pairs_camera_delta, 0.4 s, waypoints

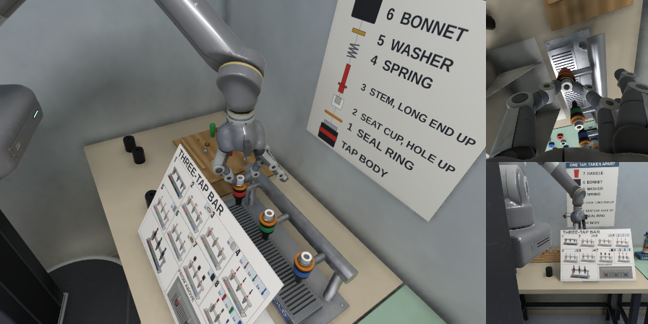R -6 37 743, -1 75 66, 97 -16 19, 16, tips 0 -22 175, 30 94 176, 0 18 177, -30 108 170. Camera 703, 6 -76 -65

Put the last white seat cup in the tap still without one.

position x=+0 y=+0 z=+0 grip=-1 thumb thumb_x=+0 thumb_y=-1 thumb_z=+0 index index_x=+0 index_y=+0 index_z=+0 middle middle_x=+0 middle_y=+1 middle_z=+0 ring ring_x=+0 ring_y=+1 ring_z=+0
